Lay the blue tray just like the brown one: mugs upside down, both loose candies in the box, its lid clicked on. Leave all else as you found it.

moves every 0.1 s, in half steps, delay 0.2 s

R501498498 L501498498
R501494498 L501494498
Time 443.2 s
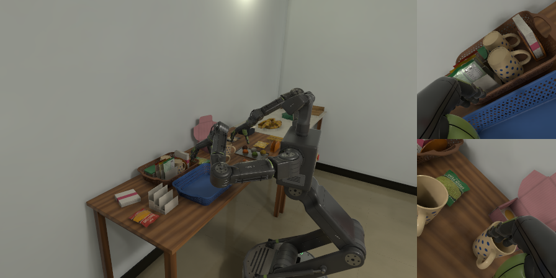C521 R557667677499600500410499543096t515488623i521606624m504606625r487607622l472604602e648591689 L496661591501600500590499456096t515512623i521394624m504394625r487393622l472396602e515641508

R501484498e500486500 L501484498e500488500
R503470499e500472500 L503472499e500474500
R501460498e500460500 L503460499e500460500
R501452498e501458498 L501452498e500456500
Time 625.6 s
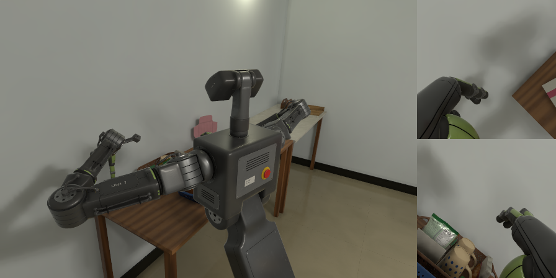C521 R505649596448582523424443532096t515464607i521630607m504630608r488630605l469625583e611582566 L396632500489599513566517426096t515509624i524397625m507397625r491460566l479461559e409606400

hold
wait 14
B499501502
B495507511
B487516528
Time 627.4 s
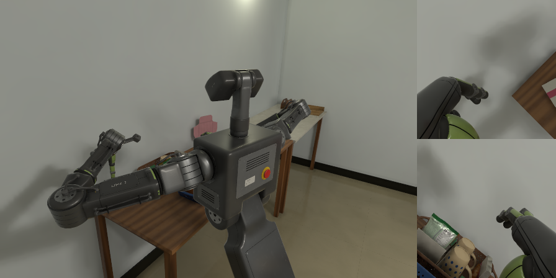C521 R505649596448582523424443532096t515464607i521630607m504630608r488630605l469625583e611582566 L396632499489599513566517426096t515509624i524397625m507397625r491460566l479461559e409606400

B478525545
B472532558
B469535563
B470535562
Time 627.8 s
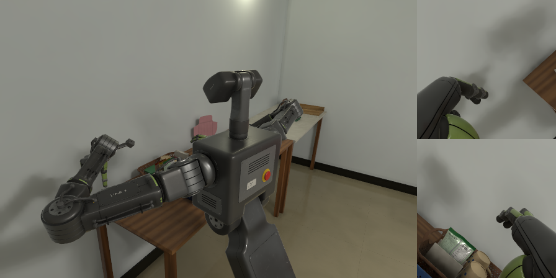C521 R487649580445582516421443523096t515464606i521630607m504630608r488630605l469625583e596582563 L391632471487599511574517435096t515509624i524397625m507397625r491460566l479461559e416606373

B475530553
B482521539
B490510520
B498505510
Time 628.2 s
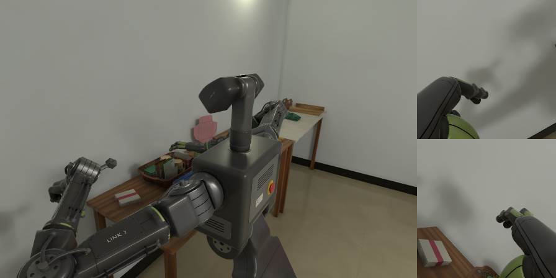C521 R467648553443582508418443509096t515464606i521630607m504630608r488630605l469625583e577582555 L389632430486598510583517448096t515509624i524397625m507397625r491460566l479461559e429606340

B502508514
B503516530
B503525545
B503533557
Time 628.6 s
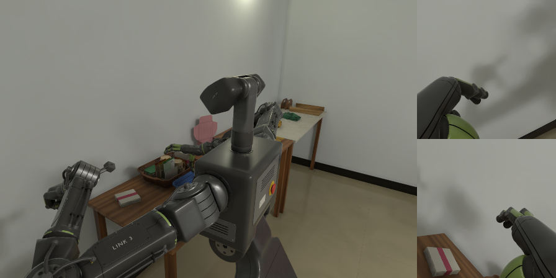C521 R460649550443582504418443506096t515464606i521630607m504630608r488630605l469625583e569582554 L389631423485599508586517452096t515509624i524397625m507397625r491460566l479461559e432606332

B503538565
B503540570
B503541572
B503539570
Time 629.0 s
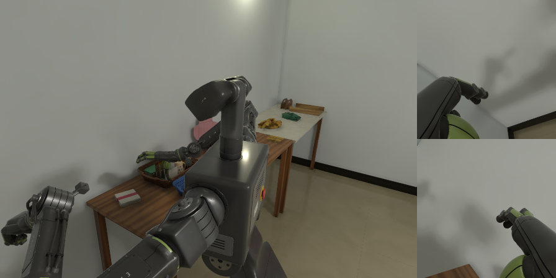C521 R429648519443582494418443489096t515464606i521630607m504630608r488630605l469625583e536582547 L383632381484599506594517469096t515509624i524397625m507397625r491460566l479461559e444606302

B503535564
B503530555
B502524542
B502516529
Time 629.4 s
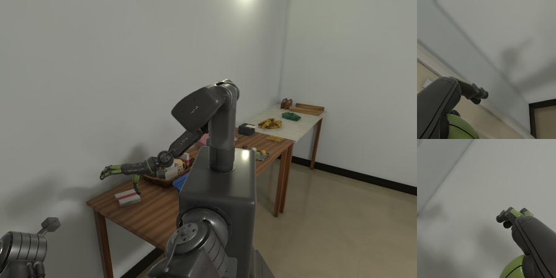C521 R407648489445582484422443476096t515464606i521630607m504630608r488630605l469625583e511582537 L386632345483599503597517486096t515509624i524397625m507397625r491460566l479461559e458606281

B501508514
hold
hold
hold
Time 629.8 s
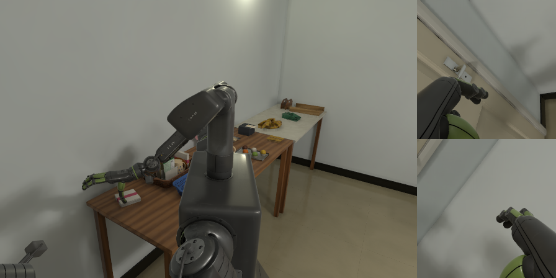C521 R399649476447582480424443470096t515464606i521630607m504630608r488630605l469625583e497583529 L389632331483599502598517493096t515509624i524397625m507397625r491460566l479461559e467606269

hold
hold
Re504508502
Re515524506
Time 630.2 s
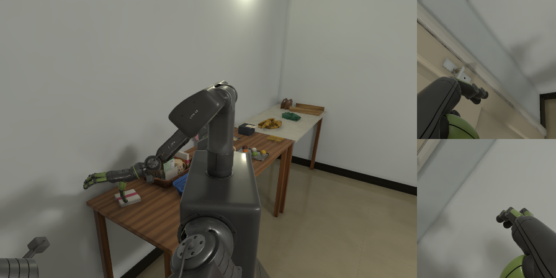C521 R399649477447582480424443470096t515464606i521630607m504630608r488630605l469625583e496582529 L389631332483599501598517493096t515509624i524397625m507397625r491460566l479461559e467606269

Re519538506
Re521538507
Re517532505
R501498507t500506506i500491508m500491508r500491508l502492509e518530503
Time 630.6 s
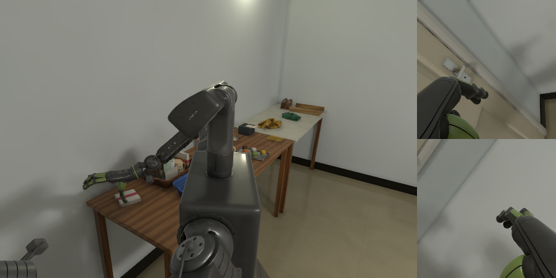C521 R399649476447582480423443470096t515464606i521630607m504630608r488630605l469625583e500589530 L389632331483599501598517493096t515509624i524397625m507397625r491460566l479461559e467606269

R501506524503500499500t500512510i500488510m500488510r500488510l503490511e519522501
R502508538i500488509m500488509r500488510l502490511e523516501 Le500500500
R504508538503500499500t500509506i500494504m500495504r500494504l501496504
R504506532503498497500t500505503i500497502m500498502r500496503l500496503
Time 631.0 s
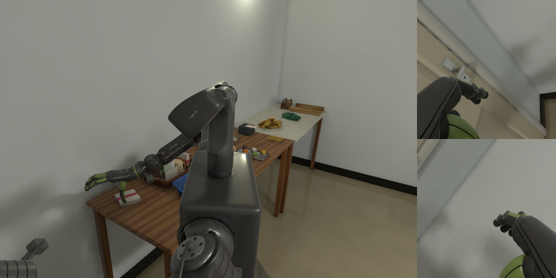C521 R399650481447583481423444469096t515473615i521619616m504620617r488620614l472616593e504593531 L389632331483599502598517493096t515509624i524397625m507397625r491460566l479461559e467606269

R505502526506498496500t500498499m500500499l500498502
R502500520505500498500t500492495m500497502
R502500520505500498500t500499499i500498502
R503500523505500498500t500503502
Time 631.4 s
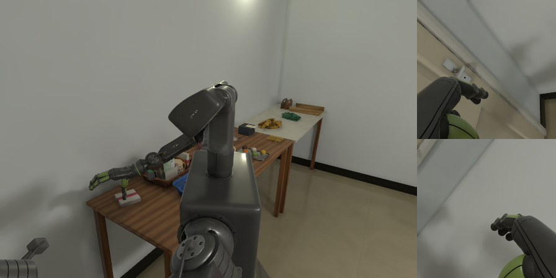C521 R400651487449584483422446467096t515476617i521616618m504618618r488616616l472613596e506594531 L389632331483599501598517493096t515509624i524397625m507397625r491460566l479461559e467606269

R503500523505500498500t500504502i500499501
R504500521505498498500t500503501
R503500523505498498500t500503501i500499500m500499500e510512502
R502500522503500497500t499501501i500500499m500500499e511518500 Le499504502
